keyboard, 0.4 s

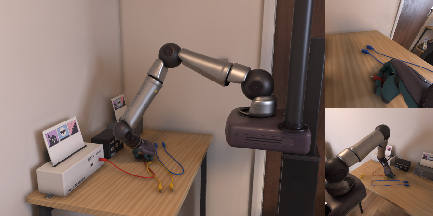R -92 554 1319, -17 88 44, 93 -1 37, 0, tips 18 35 106, 19 56 107, 7 44 69, -10 40 61, -21 40 55. Base. Camera 551, 0 24 97, 100 1 0

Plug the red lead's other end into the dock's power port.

> a9 r39 s3 q10 l1 thumb -1 -10 6 index -1 9 6 middle 0 0 -5 ring 0 1 -4 little -1 1 -3
